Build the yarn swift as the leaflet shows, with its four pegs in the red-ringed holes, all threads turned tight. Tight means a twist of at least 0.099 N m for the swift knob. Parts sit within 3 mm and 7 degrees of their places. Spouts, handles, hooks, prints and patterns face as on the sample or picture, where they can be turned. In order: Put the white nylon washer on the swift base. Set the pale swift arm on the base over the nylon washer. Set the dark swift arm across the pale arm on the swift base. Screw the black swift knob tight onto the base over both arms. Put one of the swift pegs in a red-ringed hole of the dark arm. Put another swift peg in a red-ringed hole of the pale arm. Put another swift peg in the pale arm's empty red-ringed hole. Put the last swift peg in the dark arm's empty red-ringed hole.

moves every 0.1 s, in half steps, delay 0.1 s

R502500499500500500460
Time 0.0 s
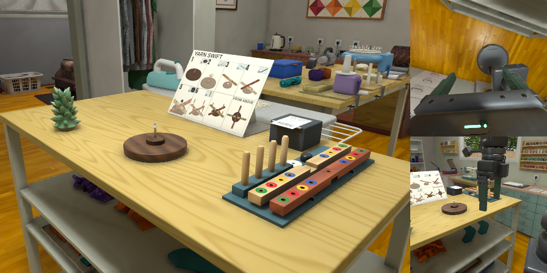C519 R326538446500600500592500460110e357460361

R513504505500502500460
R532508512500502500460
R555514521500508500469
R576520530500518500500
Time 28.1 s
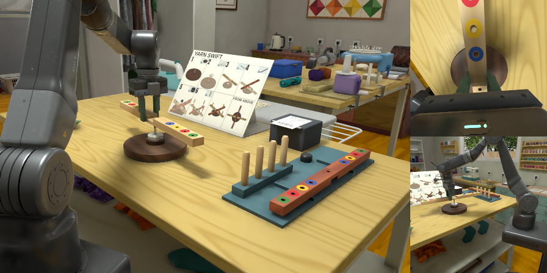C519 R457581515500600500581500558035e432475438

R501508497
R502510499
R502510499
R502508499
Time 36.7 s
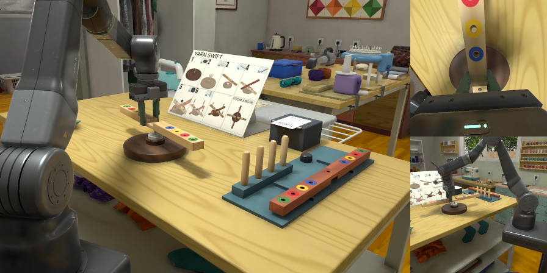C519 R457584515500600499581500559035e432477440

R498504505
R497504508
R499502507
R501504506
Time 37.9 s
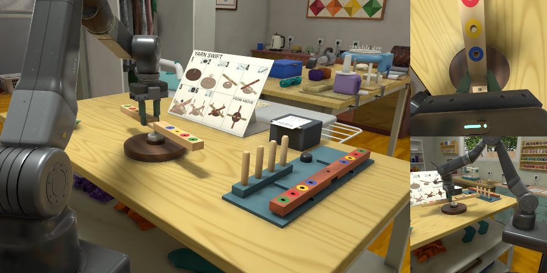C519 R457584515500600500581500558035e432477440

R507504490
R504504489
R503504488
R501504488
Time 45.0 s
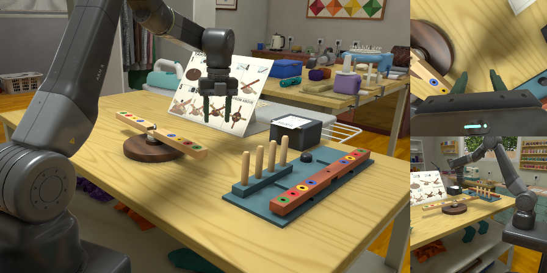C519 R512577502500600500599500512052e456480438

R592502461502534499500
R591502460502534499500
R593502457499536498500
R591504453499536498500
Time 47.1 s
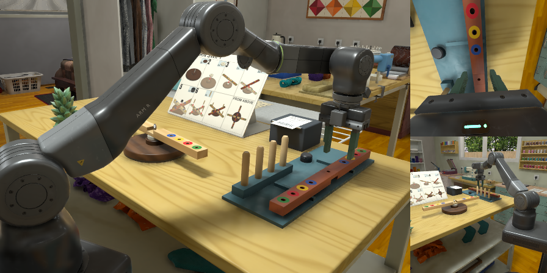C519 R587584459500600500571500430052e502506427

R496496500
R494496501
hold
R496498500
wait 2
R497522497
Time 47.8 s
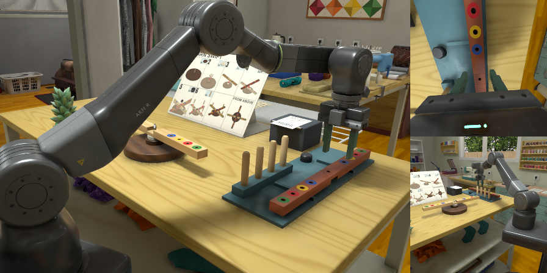C519 R587584459500600500571500430052e501506427

R497544497
R497554499
R497550499
R497538499
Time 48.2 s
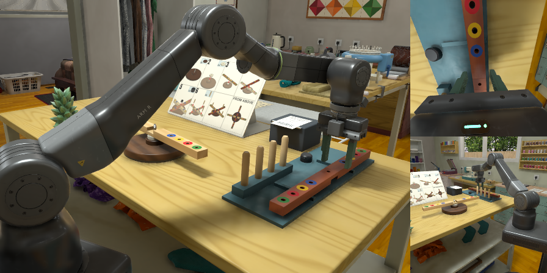C519 R586592459500600500571500430052e503508428

R497522499
R497510499
hold
hold
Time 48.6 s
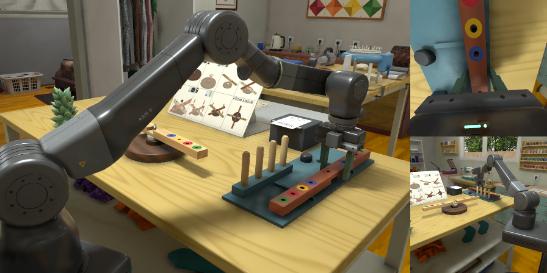C519 R587599459500600500571500430052e504510429

R497496497500500500473
hold
hold
hold
hold
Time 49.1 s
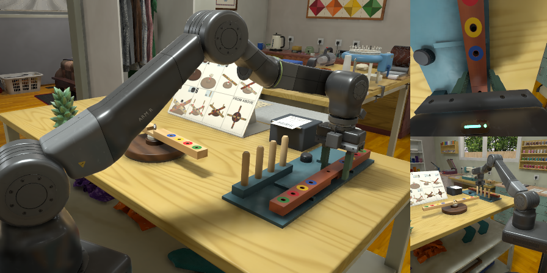C519 R586599459500600500571500430037e504510429

hold
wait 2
R498476501
R496452502
R488428503
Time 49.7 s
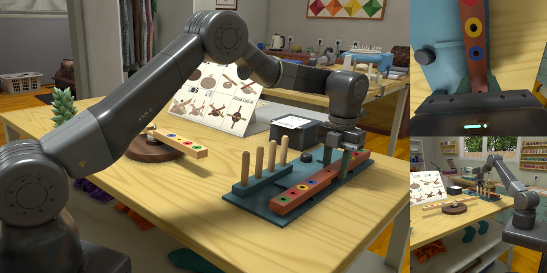C519 R587597459500600500571500430035e504509428

R476418506
R455416518499502498500
R433426527500504500500
R417438534500504500500
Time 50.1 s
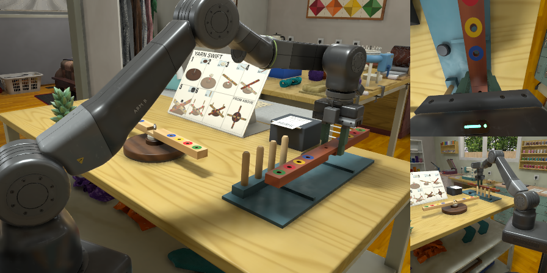C519 R582581461501600500571499429035e497501427

R411452537
R407462541500504500500
R405468542
R404474540499504503500
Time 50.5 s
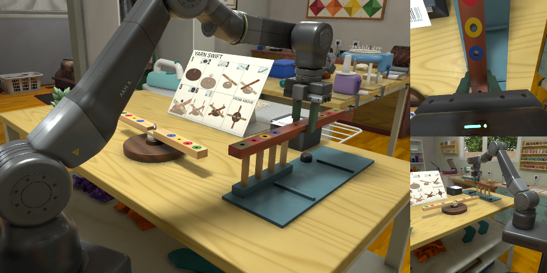C519 R563570470501600500568499427035e483488427

R402480541499504503500
R403486543500504500500
R401488544500504500500
R400492542
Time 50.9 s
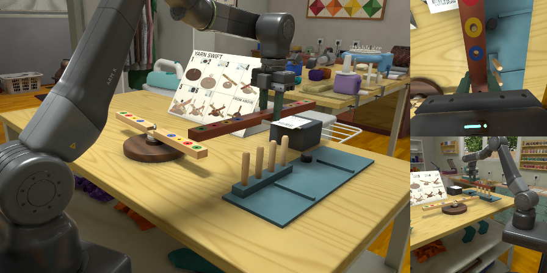C519 R542566479501600500566499425035e469480428

R400494542501504502500
R402498541
R402500541500504500500
R403504543500504500500
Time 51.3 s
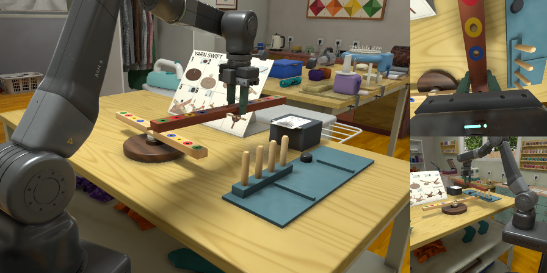C519 R520565489500600500564500423035e457475428

R401506544500504500500
R402510541501504502500
R404512540
R404516540501502502500
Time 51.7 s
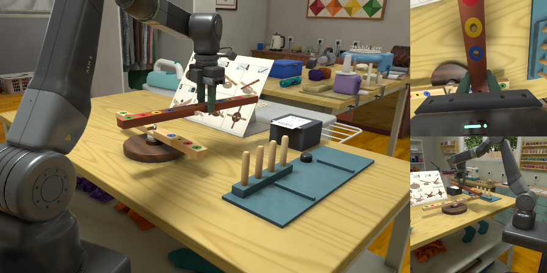C519 R499567499501600500561499421035e448473430

R405522542500504500500
R410528538
R419530534501502502500
R442530523
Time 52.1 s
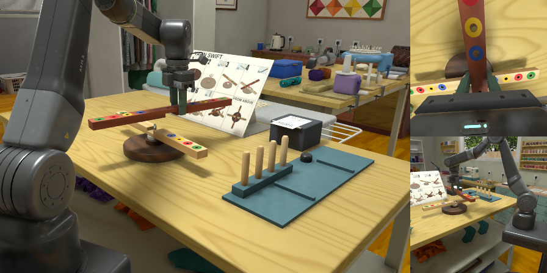C519 R478573508501600500559499419035e440474434

R466528513
R486514504
R497502499
hold
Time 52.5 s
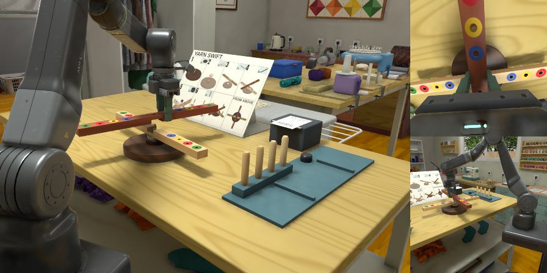C519 R469579512500600500559500419035e437475437

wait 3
R501498497
R503498497
hold
hold
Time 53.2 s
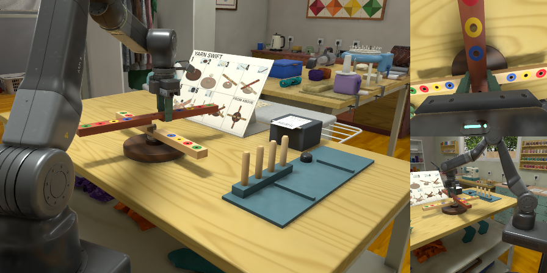C519 R469579512500600500559500419035e437475437

hold
R499496498498496501500
R498496501498492501500
R498498501500490500500
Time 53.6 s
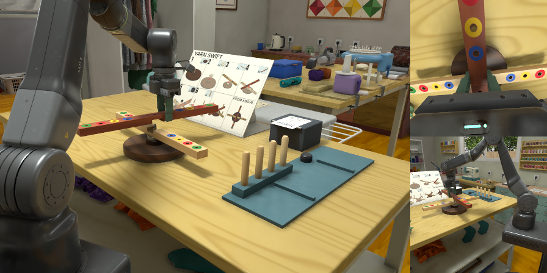C519 R469578512500600499560499420035e437475437

R497498499500492500500
hold
R499498498
hold
hold
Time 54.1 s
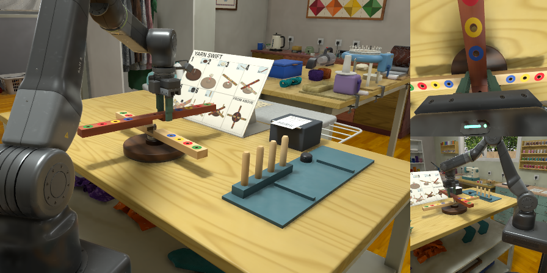C519 R469579512500600499564499423035e437476438

hold
R499502498
R499508498
R498510496
R498508496
R499508498
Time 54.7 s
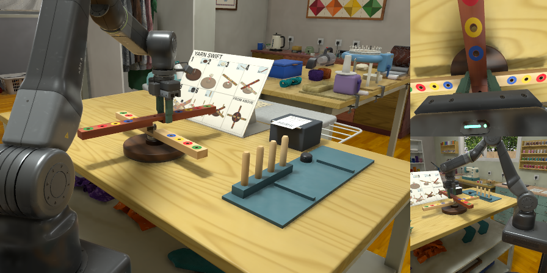C519 R469581512500600499564499423035e437476439

R499508498
R499508498
R499508498
R501508497
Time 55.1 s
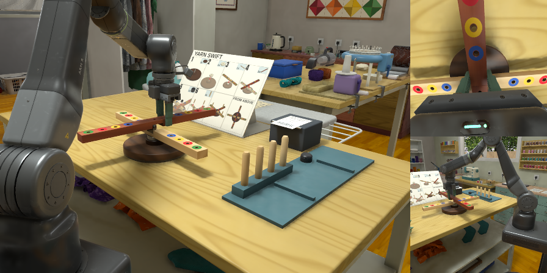C519 R469583512500600499564499423035e437477440

R500508496
R498510496
R499510498
R499508498
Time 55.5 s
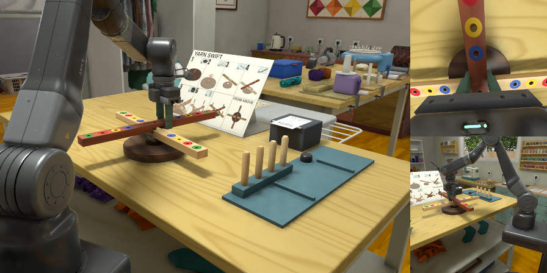C519 R469585512500600499564499423035e437477441

hold
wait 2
R501498497
hold
R502500499
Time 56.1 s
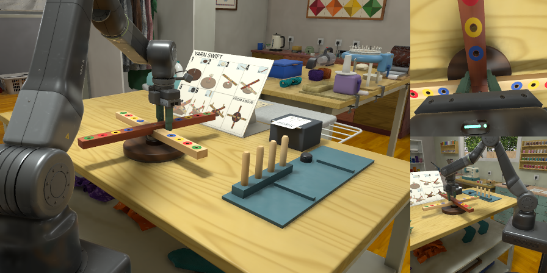C519 R469587512500600499564499423035e437478441

R500500500
R497500499
R497506499
R499510498
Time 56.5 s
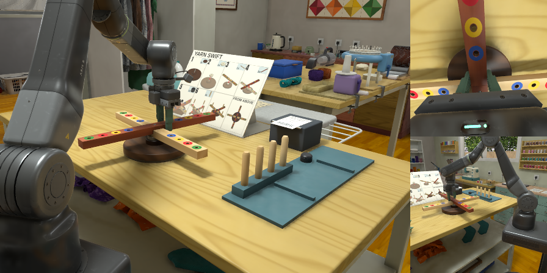C519 R469587512500600499564499423035e437478442

R499508498
R499506498
R500508496
R500510496
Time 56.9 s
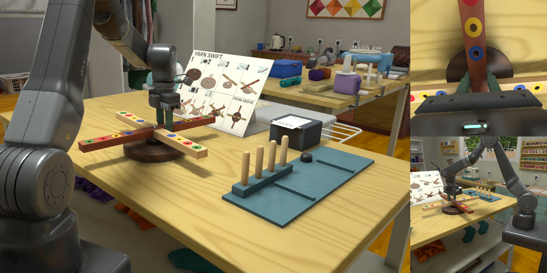C519 R469590512500600499564499423035e438479443

R501512497
R499498498500500500500
hold
hold
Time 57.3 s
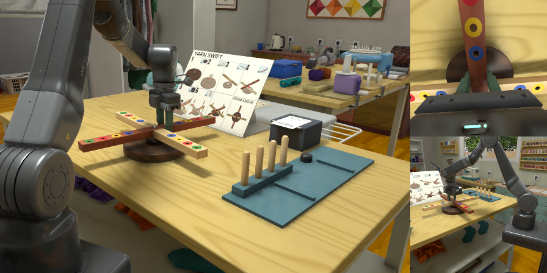C519 R469590513500600500564500423035e438479443

hold
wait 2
R501498497499500498514
hold
hold
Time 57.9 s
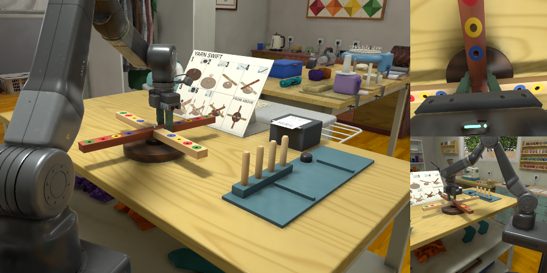C519 R469589512500600499564499423035e438479442

hold
hold
hold
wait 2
R499476498
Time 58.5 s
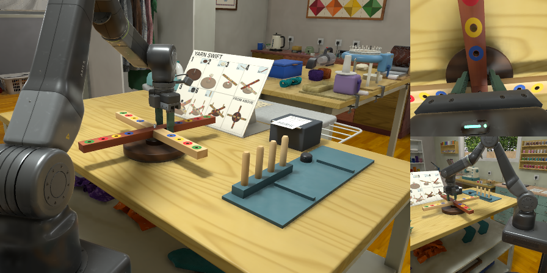C519 R469589512500600499564499423049e438479443

R503452497
R520442491500496500500
R544450485500490500500
R571466482501480502500
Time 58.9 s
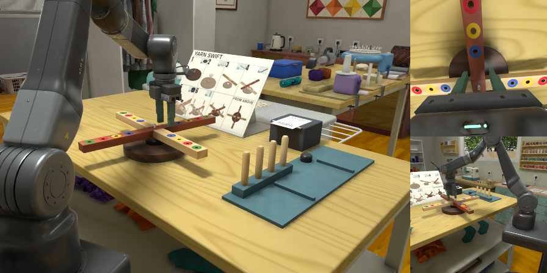C519 R471581512501600499565499424049e438476439

R588484476500472500500
R592494477500466500500
R586498477500464500500
R584502476500462500500
